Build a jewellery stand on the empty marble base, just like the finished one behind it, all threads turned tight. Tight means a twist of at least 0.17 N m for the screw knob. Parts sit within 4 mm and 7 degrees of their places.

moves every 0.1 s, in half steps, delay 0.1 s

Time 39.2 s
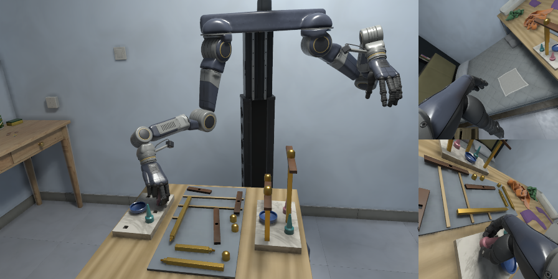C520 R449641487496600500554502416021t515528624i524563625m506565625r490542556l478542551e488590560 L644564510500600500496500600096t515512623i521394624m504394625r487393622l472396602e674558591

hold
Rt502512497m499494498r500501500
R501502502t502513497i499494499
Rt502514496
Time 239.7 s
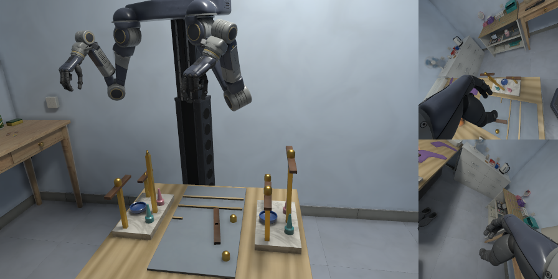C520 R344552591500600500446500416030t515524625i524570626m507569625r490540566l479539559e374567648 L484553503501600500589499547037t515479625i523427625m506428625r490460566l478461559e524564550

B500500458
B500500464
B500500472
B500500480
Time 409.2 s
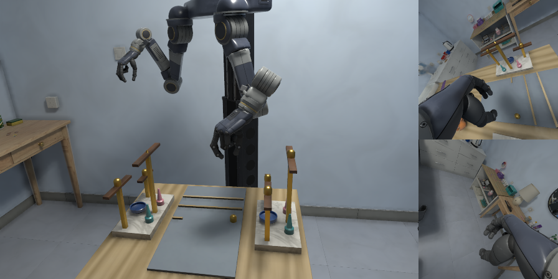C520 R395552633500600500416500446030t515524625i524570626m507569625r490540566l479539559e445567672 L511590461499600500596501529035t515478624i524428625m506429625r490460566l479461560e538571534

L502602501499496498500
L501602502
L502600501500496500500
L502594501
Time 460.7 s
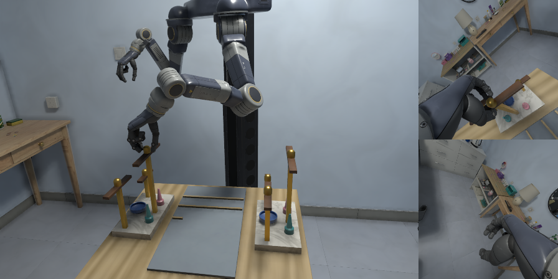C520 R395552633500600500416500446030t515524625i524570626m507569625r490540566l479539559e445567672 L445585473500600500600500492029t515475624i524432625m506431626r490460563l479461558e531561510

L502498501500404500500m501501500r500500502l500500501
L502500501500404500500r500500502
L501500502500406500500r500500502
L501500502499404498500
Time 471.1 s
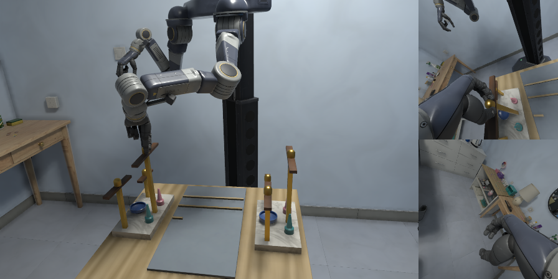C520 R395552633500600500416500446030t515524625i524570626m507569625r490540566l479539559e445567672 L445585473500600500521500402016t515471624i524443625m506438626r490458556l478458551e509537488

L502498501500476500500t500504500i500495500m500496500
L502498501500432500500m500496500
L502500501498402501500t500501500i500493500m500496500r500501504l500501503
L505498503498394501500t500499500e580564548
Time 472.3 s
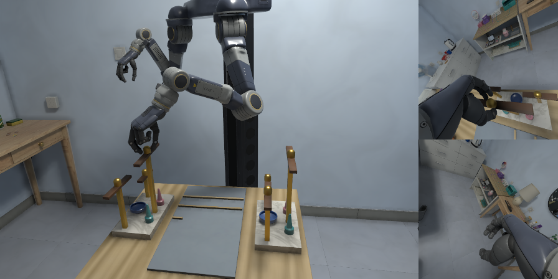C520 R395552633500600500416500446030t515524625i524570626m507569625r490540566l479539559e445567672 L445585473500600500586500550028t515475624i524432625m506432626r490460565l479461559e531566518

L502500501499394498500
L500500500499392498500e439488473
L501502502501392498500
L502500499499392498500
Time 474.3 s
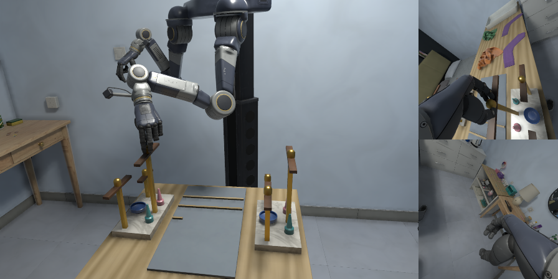C520 R395552633500600500416500446030t515524625i524570626m507569625r490540566l479539559e445567672 L445585473500600500465500593019t515473625i524441626m506438625r490460566l479461559e507563515

L502500501502572499500t501486496i499503498m500505498r500500497l500500497
L504498501500588500500l501500497
L502498501501590502500t500487497i499506498m499506498r500500497
L502498501501588502500t500486496i498507498m499508497r500500497l501499498e556510522
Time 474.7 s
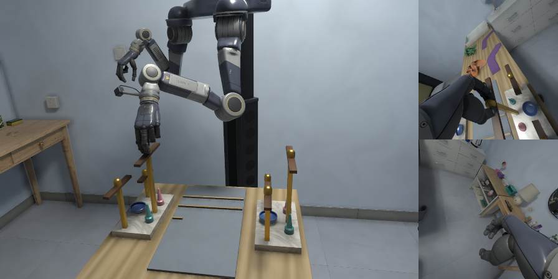C520 R395552633500600500416500446030t515524625i524570626m507569625r490540566l479539559e445567672 L445585473501600500518500598015t516470624i524441625m506438625r490460563l479460557e520568519

L501498502498588501500t500484495i498508497m500509496l500500498
L500498500498590501500t500482494i498509497m500510496r500500497l500500498
L502498499500590500500t500480493i499510496r500500497l500500498
L504498499500590500500l500499498e532474460
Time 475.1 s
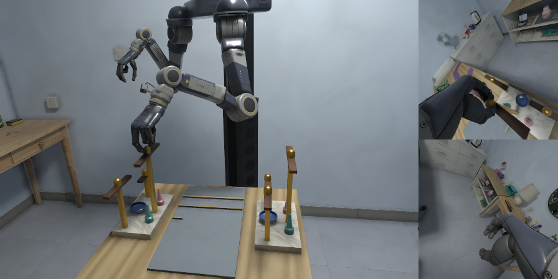C520 R395552633500600500416500446030t515524625i524570626m507569625r490540566l479539559e445567672 L445585473501600500570500571014t516469624i523442625m506438625r491460560l479460555e528568521

L504498499501582502500m500511495r499499498l500499498
L504496499501550502500i498508497l500499498
L502496501501518502500
Lt499480493r500499499l500499499
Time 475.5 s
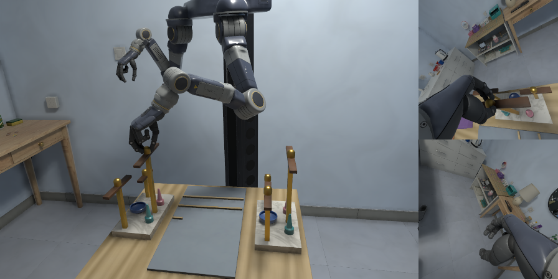C520 R395552633500600500416500446030t515524625i524570626m507569625r490540566l479539559e445567672 L445585473500600500597500523014t516469624i524443625m507438625r490459558l478459552e533563513

Lt499483495i498507498m499509496
Lt499487496i498505498m499508497r500499499
Lr500499499
L502498499t500493498i500503499m500504498
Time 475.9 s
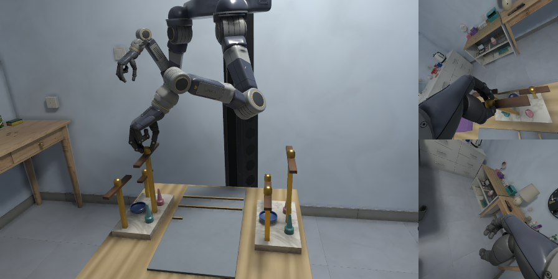C520 R395552633500600500416500446030t515524625i524570626m507569625r490540566l479539559e445567672 L445585473499600500598501522014t515469624i524442625m506438625r490458556l478458551e533563513

L502498499499500498500t501500500i501500500m501500500r500501500
Lt500501500i501498500m501499500
Lt500502500i500497500m500497500
L501500502500476500500t500503500i500496500m500496500
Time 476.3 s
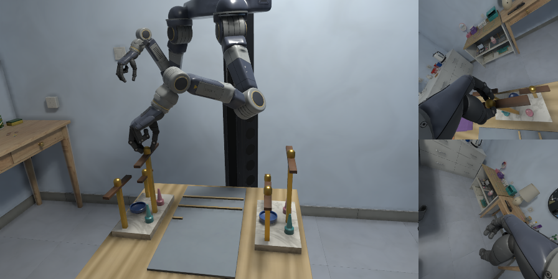C520 R395552633500600500416500446030t515524625i524570626m507569625r490540566l479539559e445567672 L445585473500600500598500522018t516471624i525441625m507436626r490459556l478458551e533563513

L501500502500436500500t500505500i500492501m500495500r500501502l500501501
L501500504500410500500t500503500m500497500r500501503l501502505
L501498504500402500500i499495500r500499505l500501503
L501496502498422501500t499499500r500500506l501502503e472508510
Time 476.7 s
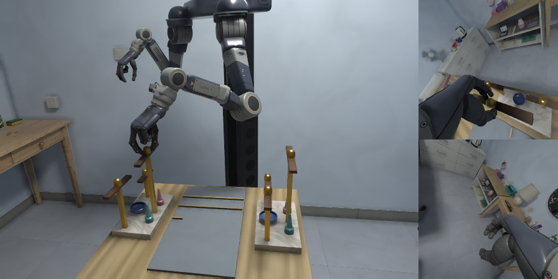C520 R395552633500600500416500446030t515524625i524570626m507569625r490540566l479539559e445567672 L445585473500600500575499566028t516475624i525433626m507431626r490460559l478460554e530567519

L502498499498462501500l501502503
Lr500501504
Lr500500502
Ll500500501
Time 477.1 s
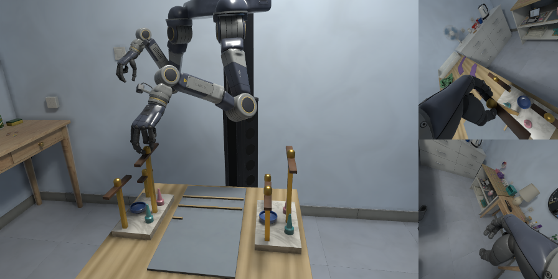C520 R394552633500600500416500446030t515524625i524570626m507569625r490540566l479539559e445567672 L445585473500600500555500584028t515474624i524432625m507431626r490460565l479462557e526568521

Lr500500501l500500501
hold
Ll500499501
hold
Lt500495500i500504500m500506500
L502498501l500500501
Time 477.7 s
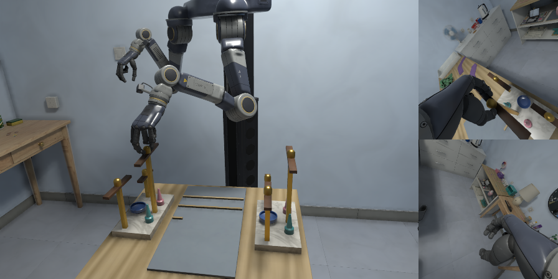C520 R395552633500600500416500446030t515524625i524570626m507569625r490540566l479539559e445567672 L445585473500600500555500583027t515474624i524432625m507432626r490460566l479461559e526568521

Lt500495500i500505500m500506500
Lt500496500i500505500m500506500
Lt500501500i500505500m500501499
L501500502t500498499i500501500m500502499
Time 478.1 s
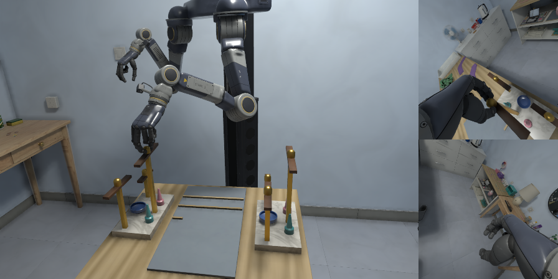C520 R395552633500600500416500446030t515524625i524570626m507569625r490540566l479539559e445567672 L445585473500600500555500583018t515471625i524438626m507438626r490460566l479461560e526568521

Lt501487497i499503499m499506498r500499499l500500499
Lt502477493i499507497m499510496r500500497l501500497
L502498501t502479493i499508497
Li499510497m500511496r500500497l501499497
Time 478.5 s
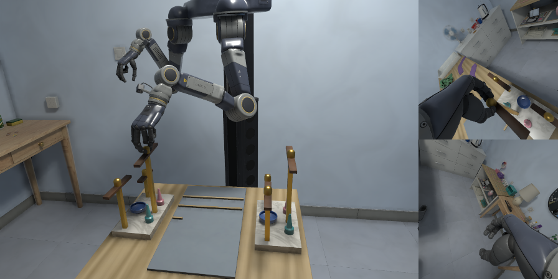C520 R395552633500600500416500446030t515524625i524570626m507569625r490540566l479539559e445567672 L445585473500600500555500583015t515468624i524438625m506439626r490460564l479461557e526568521

L502498501500522500500r500500497l501500497
L502498501500564500500m500511495r500500497l500500498
L502500501500592500500r500500497l500500498
L502500499500600500500t501480493m499511495r500500497l500500498
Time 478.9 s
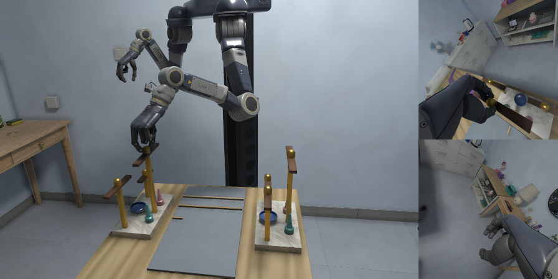C520 R395552633500600500416500446030t515524625i524570626m507569625r490540566l479539559e445567672 L445585474501600500579500562015t516469624i525439625m507439626r491460561l479461555e528567520

L502498499501578502500t501477492i497511496m499512495l500499498e522470452
L502498499501536502500t501474490i497512495m499513494r500499498l500499498
Lt501476491i498511496m499512495
Lt500480493i499508497m500510496r499499499l500499499
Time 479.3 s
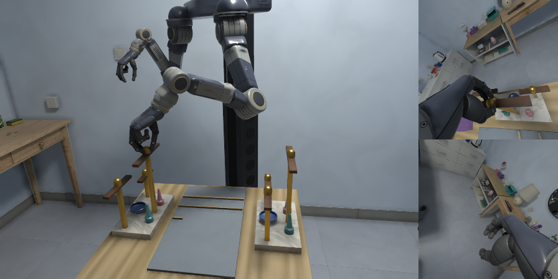C520 R395552632500600500416500446030t515524625i524570626m507569625r490540566l479539559e445567672 L445585473500600500598500522014t516469624i524439625m506439626r491459558l479460552e533562512

Lr499499499l500499499
hold
Li498509497r500499499l500499499
Lt500489497i499505499m499506498
Lt500499500i500501500m500501500r500500501l500500501
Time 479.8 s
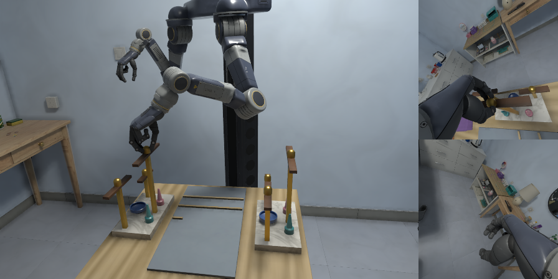C520 R395552633500600500416500446030t515524625i524570626m507569625r490540566l479539559e445567672 L445585473500600500598500522015t516469624i524439625m507439626r490458556l478458551e533563512

Lt500501500i500499500m500499500r500501501l500501501
Lt500502500i500497500m500497500
L502500501500482500500t500503500i500496500m500496500
L502500501500442500500t500505500i500494500m500493500r500500502l501500501
L501498502500410500500t500503500i500497500m500495499r500502503
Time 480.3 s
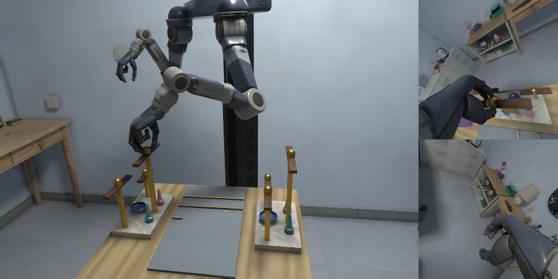C520 R395552633500600500416500446030t515524625i524570626m507569625r490540566l479539559e445567672 L445585473500600500591500541025t515473625i524434625m507434626r490459558l478459552e532565516

L501498502500400500500r500501505l501502505
L501498502498418501500i499500500m500500499l500501504
L501498502498458501500
Lr500500502l500500503
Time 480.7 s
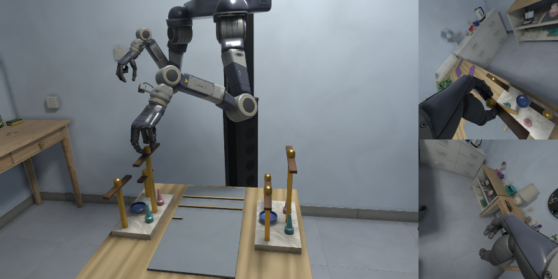C520 R395552633500600500416500446030t515524625i524570626m507569625r490540566l479539559e445567672 L445585474500600500556500583028t515475625i524432625m507431625r490460562l478460556e526568521

Lr500500502l500500502
Lr500500502
Lr500500502l500500501
hold
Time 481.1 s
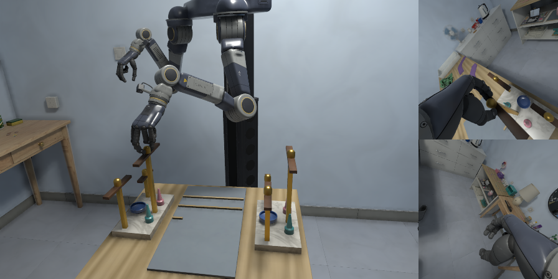C520 R395552633500600500416500446030t515524625i524570626m507569625r490540566l479539559e445567672 L445585473500600500555500584028t515475625i523432625m507431625r490460565l478460559e526568521

Lr500499501
Ll501501501
Lt500494499i500504500m500504500
hold
Lt500495500i500505500m500504500
Lt500497500i500505500m500504500
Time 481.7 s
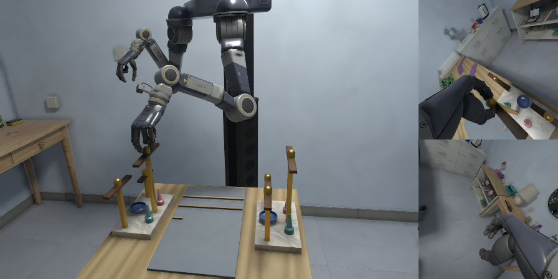C520 R395552633500600500416500446030t515524625i524570626m507569625r490540566l479539559e445567672 L445585473500600500555500583019t515470624i523436625m507435625r490460566l479461560e526568521

Lt500502500i500505500m500505500
Lt500497499i500502499m500501499
Lt501485496i499505498m499504498r500500498l500499498
Lt502475492i499508497m499508497r500500497l500500497
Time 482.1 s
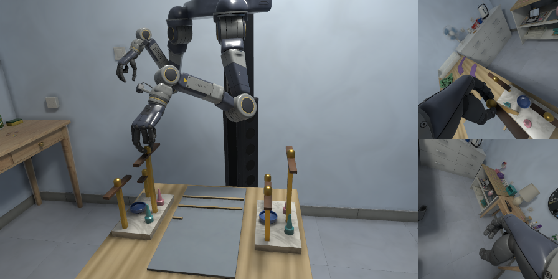C520 R395552633500600500416500446030t515524625i524570626m507569625r490540566l479539559e445567672 L445585473500600500555500583018t515471624i524439625m507437625r490460566l479461560e526568521

Lt503473490i498512496m499511495r500500497l501500497
Lt503476491m500512495r500500497l501500497
L502498499500518500500t503476490i498514495m500513494r500500497e512494492
L502498499500560500500r500500497l500500498
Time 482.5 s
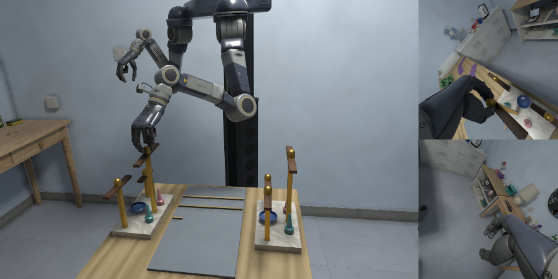C520 R395552633500600500416500446030t515524625i524570626m507569625r490540566l479539559e445567672 L445585473500600500560500580014t516467624i524439625m506437625r490460562l479461556e527568520

L502500501500590500500t502476490r500500497l500500498
L502498501500600500500
L502498499501582502500t500476491r500499497l500499498
L502498499501540502500
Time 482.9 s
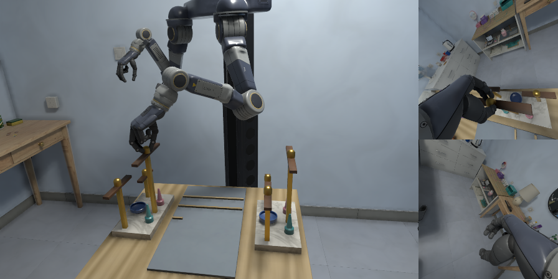C520 R395552633500600500416500446030t515524625i524570626m507569625r490540566l479539559e445567672 L445585473501600499595499532014t518467624i525439625m506438625r490460559l479461554e532565515

L502496501501510502500t498478492i497512496m499510496l500499498
Lt498477491i497513496m499511496r499499499
L501498502t498475490i497513495m500511495l500499499
Lt499486495i498507497m500506497r500499500
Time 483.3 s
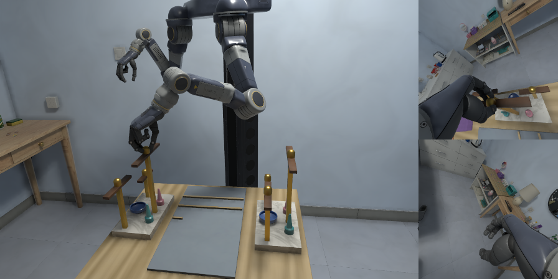C520 R395552633500600500416500446030t515524625i524570626m507569625r490540566l479539559e445567672 L445585473500600500598500522014t518467624i524439625m505438625r490459557l479459551e533563513

Lt500499500i500501500m500501500r501501500l500500501
L502498501499502498500t500501500i500499500m500499500
Lt500502500i500498500m500497500
L501500502500480500500t500503500i500497500m500496500e502504506
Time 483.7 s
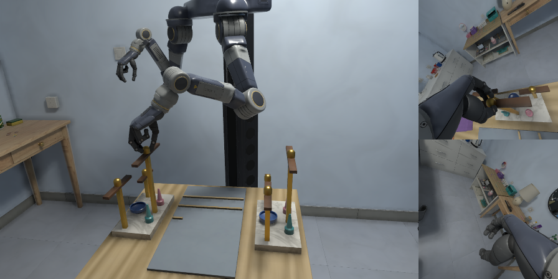C520 R395552633500600500416500446030t515524625i524570626m507569625r490540566l479539559e445567672 L445585473500600500598500521017t519470624i525437626m505437625r491459557l478459552e533563513

L501500502500440500500t499505500i500495500m500495500r500500502l500501501
L503498503500412500500t498504500m501496500l501501504
L501498504500402500500t497503500m501499500r499500505l500501503
L501498502498418501500i499499500
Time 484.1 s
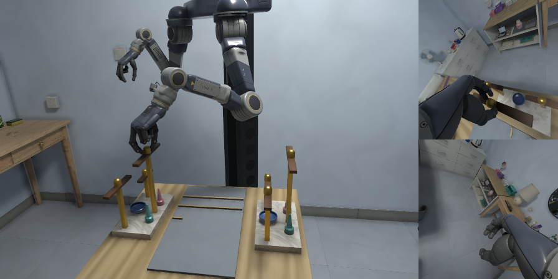C520 R395552633500600500416500446030t515524625i524570626m507569625r490540566l479539559e445567672 L445585473500600500576499565027t517474624i525432625m506432625r491459559l479460555e531566518

L500498500498458501500l500500502
L502498499500488500500t499500500r500500502
Lm500499500r500500502
Lr500500502l500500502
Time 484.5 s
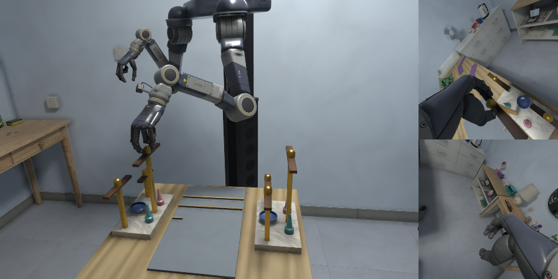C520 R395552633500600500416500446030t515524625i524570626m507569625r490540566l479539559e445567672 L445585473500600500555500584028t515475624i524432625m506432625r490460563l478460557e526568520

Lr500500502
Lr500500502
Ll501500501
hold
Lt500495500i500505500m500505500l501501501
hold
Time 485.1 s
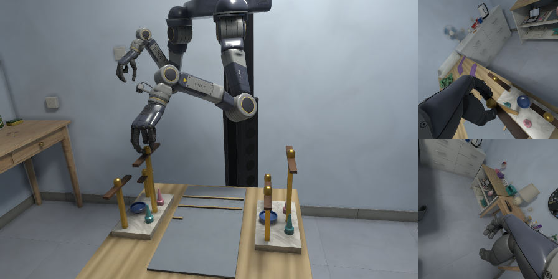C520 R395552633500600500416500446030t515524625i524570626m507569625r490540566l479539559e445567672 L445585473500600500555500584028t515475624i524432625m506431625r490460566l479460559e526568520

Lt500495500i500505500m500505500
Lt500496500i500505500m500505500
Lt500501500i500505500m500501500
Lt500496499i500502499m500502499
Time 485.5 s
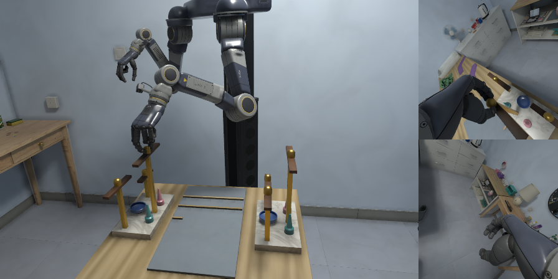C520 R395552633500600500416500446030t515524625i524570626m507569625r490540566l479539559e445567672 L445584473500600500555500584018t515470625i524438626m506437626r490460566l479461560e526568520

Lt501485496i499505498m500505498r500500498l500499498
Lt502475492i498509497m499510496r500500497l500500497
Lt502481493i498509497m499509496r500500497l501500497
Lt502481494i498510497m499510496r500500497l501499497
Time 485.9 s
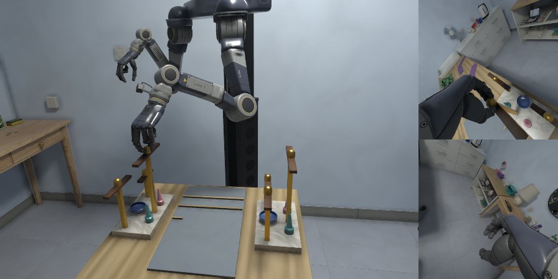C520 R395552633500600500416500446030t515524625i524570626m507569625r490540566l479539559e445567672 L445585473500600500555500584015t515468624i524439625m506437625r490460564l479461558e526568520

L502500501500520500500r500500497l501499498
L502500501500560500500r500500497l500500498e528490488
L502500499500590500500t501480493i499511496m500510496r500500497l500500498
L502500499500598500500t499477491i499513495m500510495l500500498
